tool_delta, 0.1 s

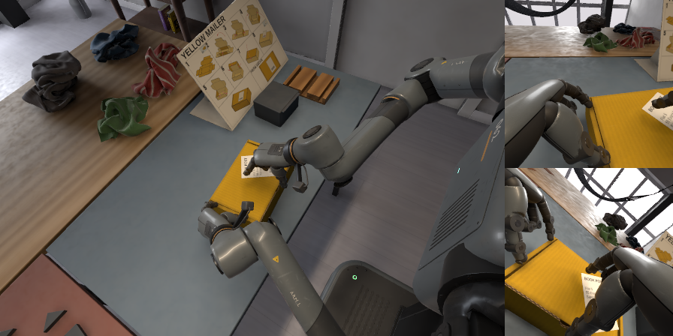R -31 682 422, -13 99 6, -89 -14 44, 63, tips 17 -9 123, 28 97 126, 6 44 75, -13 40 67. L -132 709 329, 27 80 54, 93 -7 -36, 48, tips 19 -2 124, 28 -90 125, 6 -43 75, -13 -41 67. Base. Camera 794, -8 83 55, 100 10 0

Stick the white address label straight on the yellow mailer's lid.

R501500520499500503499t500501500i501504498m500500500r500500500 L495500509500500500499t497498500i500500500m500500500r500500501 B500500500
